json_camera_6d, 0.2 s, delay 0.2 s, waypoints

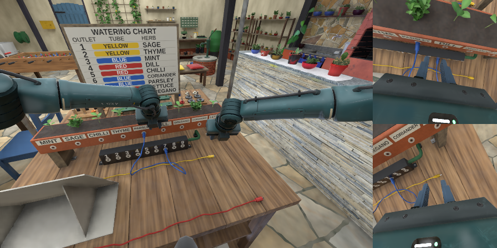R 126 52 604, -2 42 91, 100 -2 3, 30. L -135 9 630, -9 43 90, 98 -13 16, 28. Base. Head 0 35. Camera 580, 0 -82 -58
{"right": {"position": [0.126, 0.052, 0.604], "rotation": [-0.029, -0.907, 0.420, 0.999, -0.018, 0.029], "gripper": 0.030}, "left": {"position": [-0.135, 0.009, 0.630], "rotation": [-0.182, -0.894, 0.409, 0.979, -0.127, 0.159], "gripper": 0.028}, "base": [0.000, 0.000, 0.000], "head": [-0.002, 0.618]}

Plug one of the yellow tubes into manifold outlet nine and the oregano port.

{"right": {"position": [0.125, 0.059, 0.622], "rotation": [0.195, -0.866, 0.460, 0.978, 0.134, -0.163], "gripper": 0.030}, "left": {"position": [-0.233, 0.046, 0.610], "rotation": [-0.531, -0.778, 0.335, 0.811, -0.353, 0.466], "gripper": 0.028}, "base": [0.000, 0.000, 0.000], "head": [-0.003, 0.617]}
